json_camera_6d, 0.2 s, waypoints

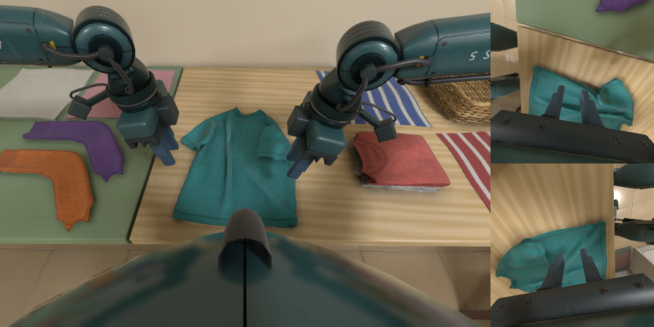R 91 1 428, -24 60 76, -8 77 -63, 30. L -145 -22 444, 12 61 78, -1 -78 62, 29. Base. Head 0 52. Camera 428, 0 -62 -79
{"right": {"position": [0.091, 0.001, 0.428], "rotation": [0.968, 0.212, 0.133, -0.081, 0.770, -0.633], "gripper": 0.030}, "left": {"position": [-0.145, -0.022, 0.444], "rotation": [-0.992, 0.084, 0.092, -0.009, -0.785, 0.620], "gripper": 0.029}, "base": [0.000, 0.000, 0.000], "head": [-0.001, 0.906]}

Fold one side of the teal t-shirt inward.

{"right": {"position": [0.077, -0.026, 0.450], "rotation": [0.965, 0.206, 0.162, -0.061, 0.779, -0.623], "gripper": 0.030}, "left": {"position": [-0.143, -0.047, 0.465], "rotation": [-0.992, 0.087, 0.096, -0.009, -0.786, 0.618], "gripper": 0.029}, "base": [0.000, 0.000, 0.000], "head": [0.001, 0.906]}
